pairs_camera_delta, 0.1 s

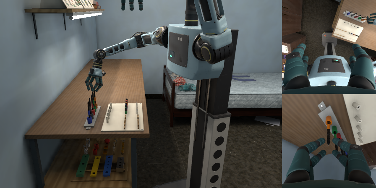R -303 -31 1446, -19 98 -1, 87 17 -46, 17, tips 18 -17 131, 19 16 131, -19 17 131, -19 -16 130. L -39 -356 942, 0 94 35, -32 -33 89, 112, tips 19 66 131, 19 -66 131, -19 -66 131, -19 66 131. Base. Camera 614, 0 -94 -35

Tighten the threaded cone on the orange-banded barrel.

R: position x=+9 y=-1 z=-4 rotation rx=-1.0 ry=-38.4 rz=-14.3 grip=+1 thumb thumb_x=+0 thumb_y=-1 thumb_z=+0 index index_x=+0 index_y=+1 index_z=+0 middle middle_x=+0 middle_y=+0 middle_z=+0 ring ring_x=+0 ring_y=-1 ring_z=+1 | L: position x=+0 y=+0 z=+0 rotation rx=+0.0 ry=+0.0 rz=-0.1
